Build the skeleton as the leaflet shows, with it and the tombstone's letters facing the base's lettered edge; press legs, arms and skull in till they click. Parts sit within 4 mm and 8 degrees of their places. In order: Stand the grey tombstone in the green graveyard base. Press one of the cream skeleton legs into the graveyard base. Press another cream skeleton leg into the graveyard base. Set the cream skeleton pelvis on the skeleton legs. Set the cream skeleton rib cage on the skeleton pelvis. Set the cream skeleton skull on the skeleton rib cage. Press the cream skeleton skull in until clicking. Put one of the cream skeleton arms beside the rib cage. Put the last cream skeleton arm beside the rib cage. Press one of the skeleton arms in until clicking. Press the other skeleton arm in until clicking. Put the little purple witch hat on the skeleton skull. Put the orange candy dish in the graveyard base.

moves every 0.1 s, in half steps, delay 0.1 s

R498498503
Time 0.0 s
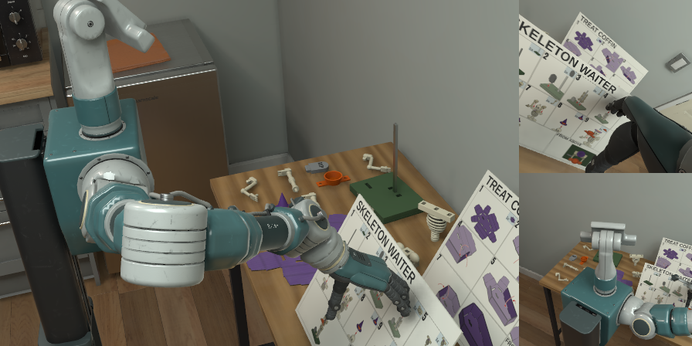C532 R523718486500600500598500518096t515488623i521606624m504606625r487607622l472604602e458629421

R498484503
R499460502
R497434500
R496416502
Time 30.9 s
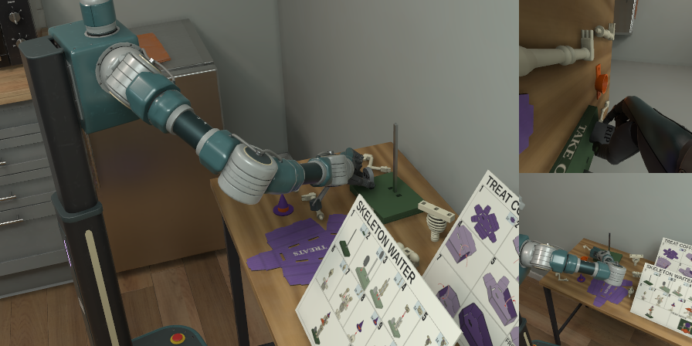C532 R542764663573559533460498592023t517519624i514569625m506545562r490543555l478542551e472697568

Rt499500500i501500500
Rt500499500i501501500
Rt500499500i501502500
Rt500498500i500502500
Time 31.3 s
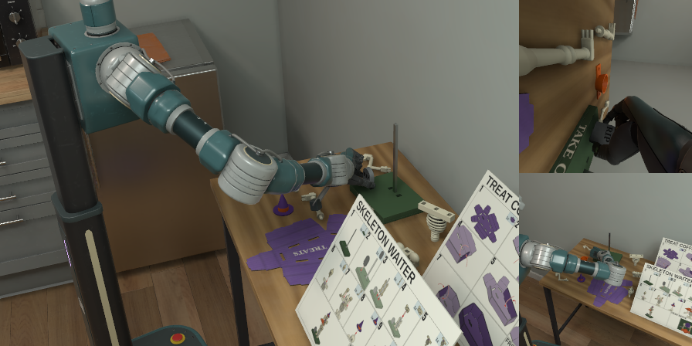C532 R542764663573559533460498592026t517518625i515571626m506545562r490543555l478542551e472697568

Rt500497500i500502500
Rt499493500i500509500m500499504r500498504l500498503
Rt499496500m500498507r500499503l500499503
Rt499499500i500506500m500499508r500498507l501498506
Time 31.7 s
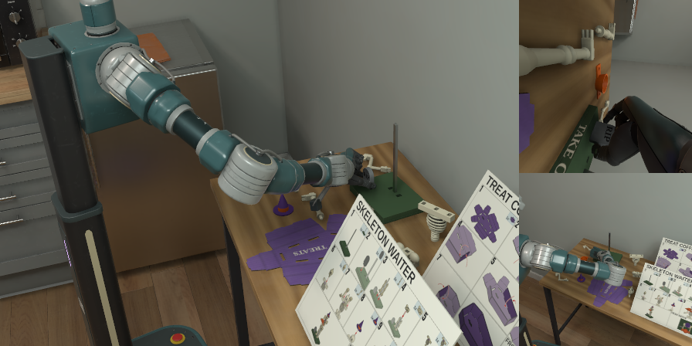C532 R542764663573559533460498592033t516513625i515577626m506545564r490542557l478541552e472697568

Rm500499507r500499504l501500504
R488490498m500500505l500500503
R470478490r500500502l500500502
R462468485r500500502
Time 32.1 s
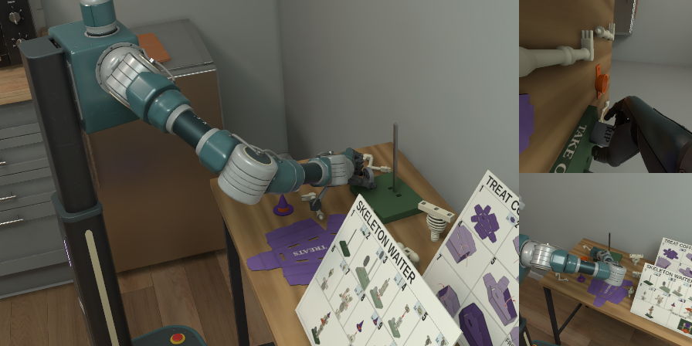C532 R540763662573559533460498592033t516513625i515580626m506543573r490541562l478540557e471694565

R462468485m500500501r500500502
R473476492r500500502l501500501
R486490498
Rr500500502
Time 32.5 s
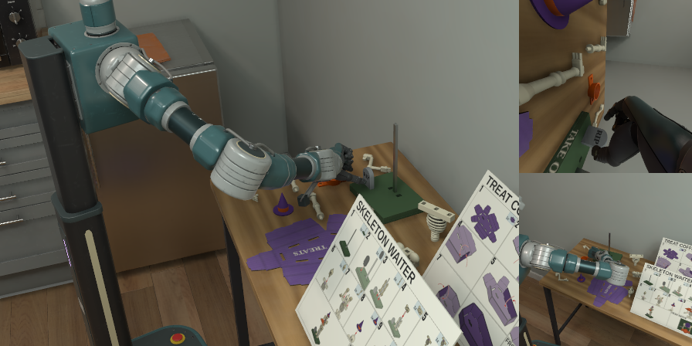C532 R534758659573559533460498592033t516513625i515580626m506543574r490541565l478540558e470689561

Rl500499501
hold
Rt499499500i500501500m500500501
Rt499494501i501508501m499501512r500498505l501500501
Rt499485501i503517501m498511532r500500523l502497513
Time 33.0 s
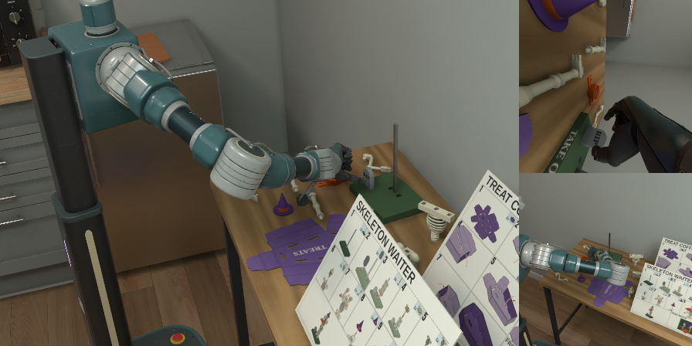C532 R534758659573559533460498592034t515513625i515581626m506543575r490541566l478539560e470689561

Rt500479499i505521499m498539546r498525549l499509538
Rt501481497i505517497m498559537r497558549l493540547
Rm500545518r497559531l491565529
Rm500529503r500538508l494555505
